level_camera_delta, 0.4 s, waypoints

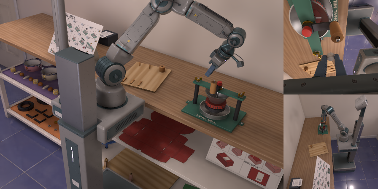R 346 683 1293, -34 91 24, -59 -1 -80, 17. Base. Camera 929, 2 53 85, 100 -4 0

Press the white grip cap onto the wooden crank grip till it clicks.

R507492476500501500497
